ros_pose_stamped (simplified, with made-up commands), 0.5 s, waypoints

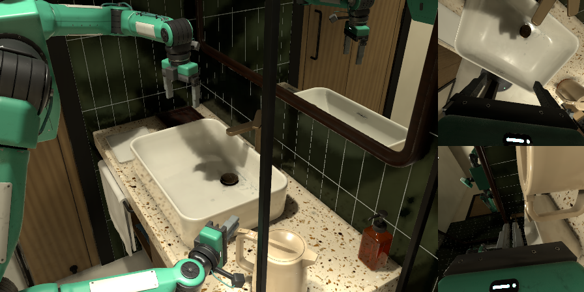R 473 -335 1040, 81 58 -1, -1 -1 -100, 8. L 502 90 1194, 0 0 -100, 44 -90 0, 105. Base. Camera 139 -1040 1746, 33 78 -52, 91 -41 -3
right_pose: {position: {x: 0.4730, y: -0.3350, z: 1.0397}, orientation: {x: -0.634, y: 0.323, z: -0.321, w: 0.625}}
right_gripper: {position: 0.0078}
left_pose: {position: {x: 0.5024, y: 0.0900, z: 1.1941}, orientation: {x: -0.974, y: -0.226, z: -0.002, w: 0.001}}
left_gripper: {position: 0.1053}
base: {forward: 0.0000, left: 0.0000, turn_left: 0.000}

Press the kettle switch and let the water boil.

right_pose: {position: {x: 0.4063, y: -0.3899, z: 1.0502}, orientation: {x: -0.632, y: 0.322, z: -0.322, w: 0.626}}
right_gripper: {position: 0.0912}
left_pose: {position: {x: 0.5014, y: 0.0897, z: 1.1946}, orientation: {x: -0.974, y: -0.226, z: -0.003, w: 0.001}}
base: {forward: 0.0000, left: -0.0001, turn_left: 0.000}
